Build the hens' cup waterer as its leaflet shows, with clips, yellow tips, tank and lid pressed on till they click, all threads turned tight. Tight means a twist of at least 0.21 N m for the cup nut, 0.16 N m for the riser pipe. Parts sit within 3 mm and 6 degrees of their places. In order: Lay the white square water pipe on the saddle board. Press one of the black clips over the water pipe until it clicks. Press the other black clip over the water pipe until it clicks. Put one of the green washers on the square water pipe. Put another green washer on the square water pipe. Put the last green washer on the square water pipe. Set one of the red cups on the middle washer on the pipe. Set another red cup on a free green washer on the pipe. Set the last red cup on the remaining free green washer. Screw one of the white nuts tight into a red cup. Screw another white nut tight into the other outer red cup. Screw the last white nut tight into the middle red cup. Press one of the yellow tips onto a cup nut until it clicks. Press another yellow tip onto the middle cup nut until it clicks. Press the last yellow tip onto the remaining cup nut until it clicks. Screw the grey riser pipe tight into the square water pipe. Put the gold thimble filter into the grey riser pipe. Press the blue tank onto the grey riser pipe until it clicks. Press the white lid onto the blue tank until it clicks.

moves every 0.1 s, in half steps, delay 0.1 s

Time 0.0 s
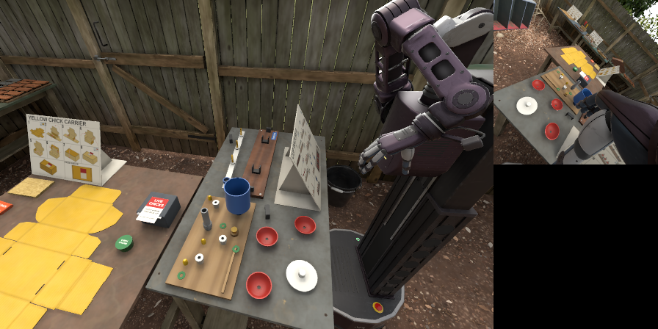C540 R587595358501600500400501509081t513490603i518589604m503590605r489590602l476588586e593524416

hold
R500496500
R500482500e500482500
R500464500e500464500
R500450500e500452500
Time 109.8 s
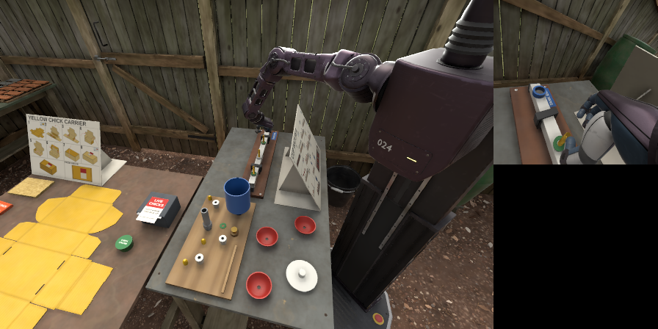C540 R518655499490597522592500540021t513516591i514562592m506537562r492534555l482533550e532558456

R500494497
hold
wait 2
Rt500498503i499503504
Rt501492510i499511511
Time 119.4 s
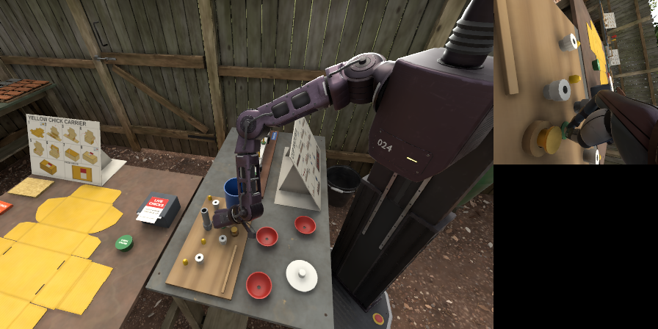C540 R475682376489587549403500477000t513533604i515542605m506537557r492535551l482534546e507587399

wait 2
R503506500
R504504498
hold
R504502498
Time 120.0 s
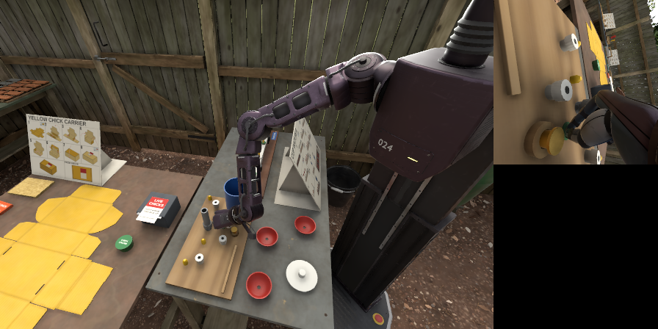C540 R475682376488587549403500477000t513533604i515542605m506537557r492535551l482534546e507588399

R502502497
R503502492
R504502485
R506504479
R504506478t500503498
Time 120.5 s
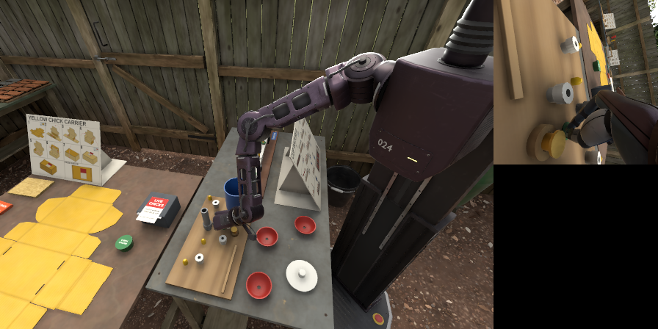C540 R476682375489587549403500477000t513533604i515542605m506537557r492535551l482534546e507588398

R506508476
R506510479
R506510482
R505510486
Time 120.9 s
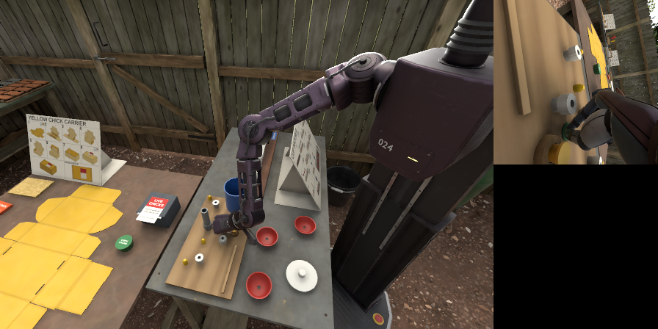C540 R476682371488586549403500477000t512532604i515541605m506537557r492535551l482534546e507589395

hold
hold
Ri500499499
hold
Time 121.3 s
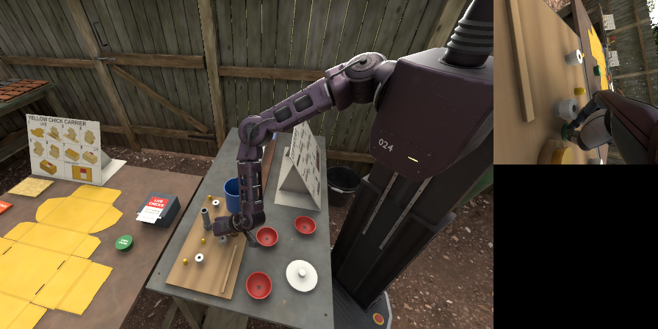C540 R476682369488586549403499477000t512532604i515541605m506537557r492535551l482534546e507589394

hold
R502492501t500503499i501499500
R502484501
R500474500
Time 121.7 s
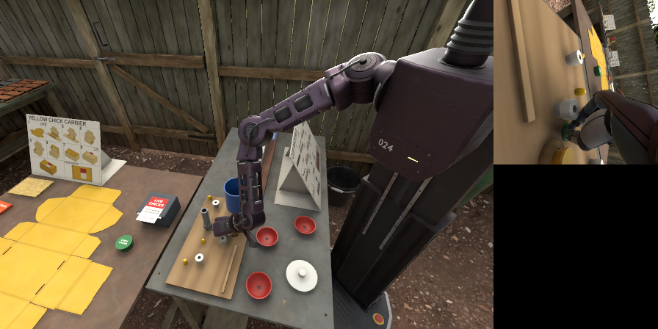C540 R477682369489587549403500477000t512532603i514542605m506537557r492535551l482534546e507589394

R506474499
R504482501t500499501i499503501m500500505r500499505l500499504
R503492500
R501498498i499502500
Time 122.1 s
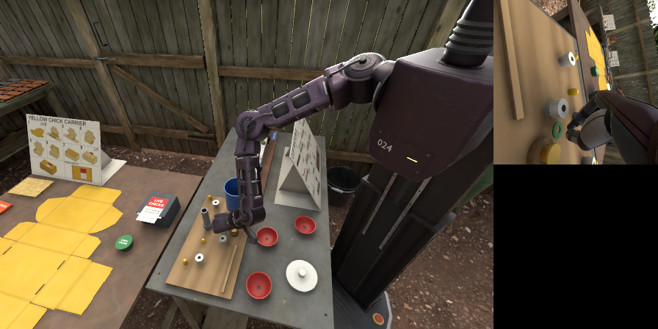C540 R477677369489587549403500477000t512532603i515543605m506537558r492535552l482533547e506586397

Rt500502500i500499499
hold
Rt500503500
Ri500499500
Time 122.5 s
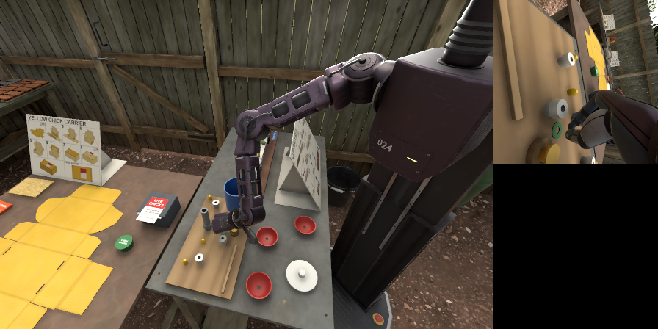C540 R477677369489587549403500477000t512533604i514544605m506537562r492534556l482533550e506586397

Rt500497501i499505502
Rt500485503i498520503
Rt500467502i498534501
Rt501466499i499533498
Rt501472496
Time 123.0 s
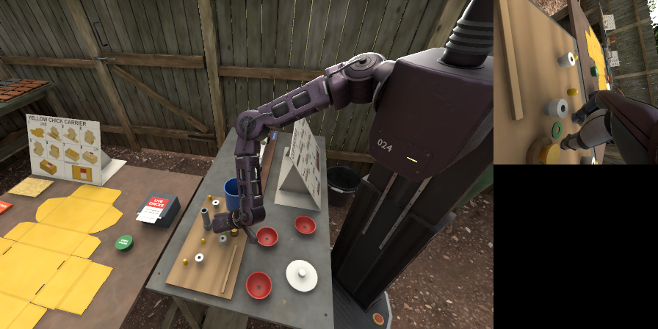C540 R477677369489587549403500477028t512512607i512569608m506537562r492534556l482533550e506586397

Rt501483496i501514496
Rt502485496
Rt504488497
Rt505492498
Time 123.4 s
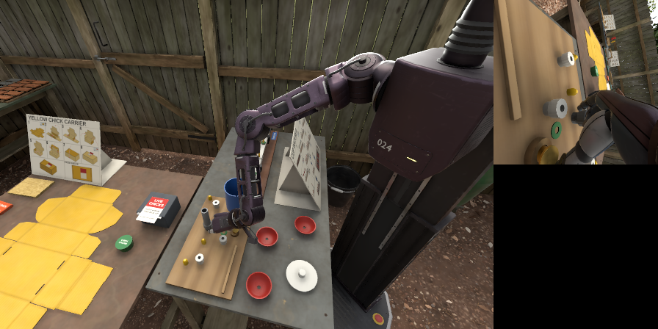C540 R477677369489587549403500477059t511490603i513588604m506537562r492534556l482533550e506586397

hold
hold
hold
R501494498t501502500
R501480498t501503501e498480499
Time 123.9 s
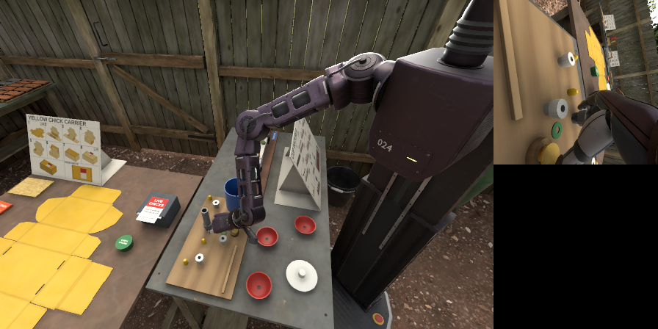C540 R477677369489587549403500477066t514484601i513589603m506537562r492534556l482533550e506586397

R500464500t500504501e498464499
R503452500t499504501e499454502
R503452500t499502501e500456503
R503458500e501458498
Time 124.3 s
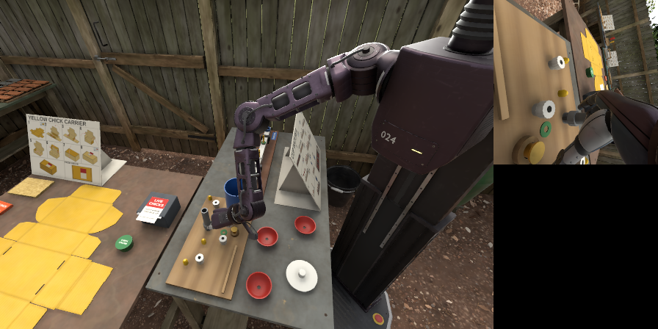C540 R477669369489587549403500477062t514488602i513589603m506537562r492534556l482533550e505580397

R502474501e502472497
hold
hold
hold
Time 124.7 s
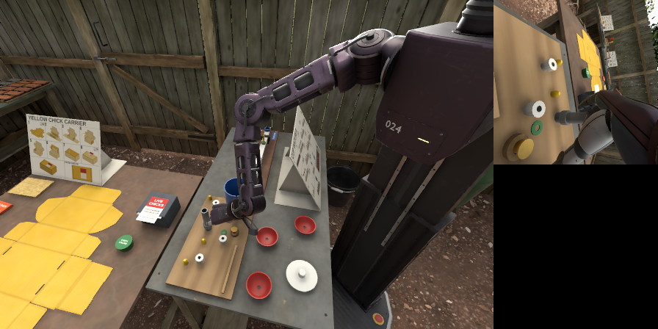C540 R477665369489587549403500477061t513489603i513589603m506537562r492534556l482533550e506574396

R501498498
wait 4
R503498500t500502501i500499501
R511488499496506499500t500509501i499490499
R520482497487516497500t500512496i500482490
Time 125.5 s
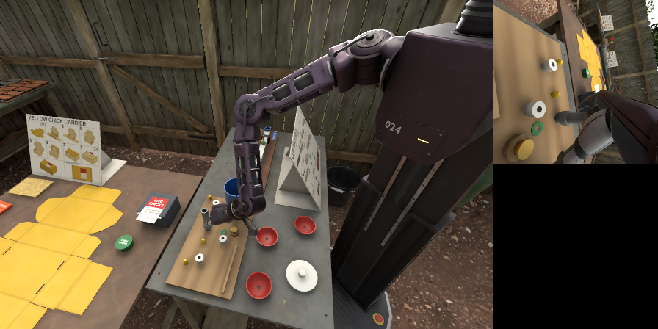C540 R477665369489587549403500477061t513489603i513589604m506537562r492534556l482533550e506574396

R528496496481528495500t499511493i500485488
R534518496478536496500t500512487i501490489
R534528496477544497500t500511490i501491496
R528526496478548499500t500512493i500496498
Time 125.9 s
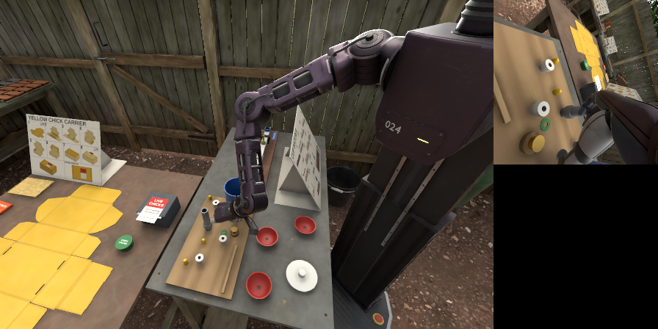C540 R482665368499592539400501494036t513504597i513570593m506537562r492534556l482533550e506575399

R522526497480550503500t500508497i500495499e513522493
R514526501482550504500t500502499i501495499r500500499e513522490
R499520504482552507500i500498500r500499500e511518496
R484512508483550509500t500499500i500499500r500499500
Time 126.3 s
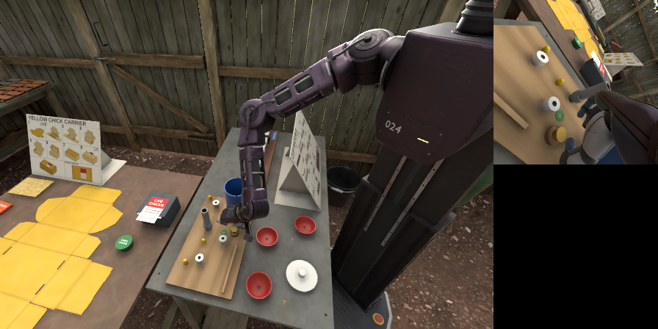C540 R486671367509597523404502529022t513515591i514562591m506537562r492534555l482533550e509580398

R469504511483548512500t500504499i500497499m500500498r500500499l501500498
R462502514483546515500t500500499i500499500m499500500r500501500l501500500
R465508513485540516500t500502500i500498500m500500499r500501499l500500499
R473518509486532515500t500500501i499503501m500500501r500500501l500500501
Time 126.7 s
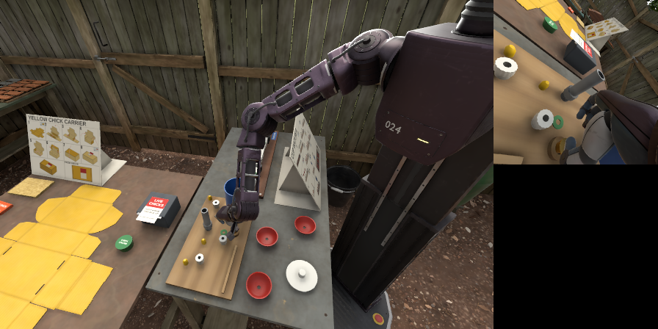C540 R481673369507599508420501560019t513516590i514560591m505537561r492534555l482533549e511582398

R484524505491520511500
R494522501495510506500i500502500
R501514498
hold
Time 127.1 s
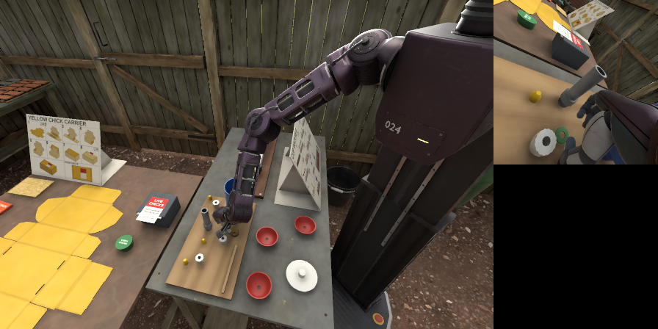C540 R476678370500600500431500572020t513516591i514562591m505537562r492534556l482533550e513586396

hold
hold
R503512500
R503526500
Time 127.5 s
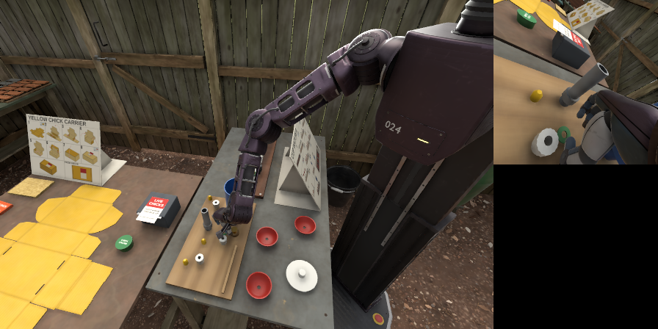C540 R476678370500600500431500573020t513516591i514562591m505537562r492534556l482533550e514587396

R504534498
R504530498
R506522499
R503512500
